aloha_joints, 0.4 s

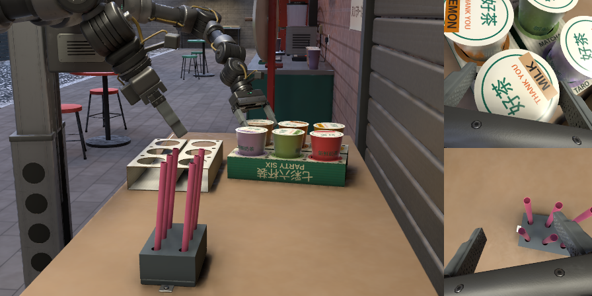R joints 101 124 -91 121 -67 7 -99, 270 -611 270, 54 11 -84, 15 -99 -3, 88. L joints 80 28 -112 103 -21 -19 -91, 551 35 130, 33 -59 -73, -87 -49 0, 104. Torso joints 781. Base. Camera 252 -1611 469, 10 97 -24, 99 -11 0
[1.400, 0.495, -1.950, 1.793, -0.373, -0.326, -1.587, 0.94, 1.763, 2.157, -1.596, 2.111, -1.176, 0.118, -1.729, 0.80, 0.781, 0.000, 0.000, 0.000]

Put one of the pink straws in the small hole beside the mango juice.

[1.400, 0.495, -1.950, 1.794, -0.375, -0.325, -1.586, 0.94, 1.762, 2.157, -1.593, 2.110, -1.178, 0.120, -1.729, 0.27, 0.781, 0.000, 0.000, 0.000]
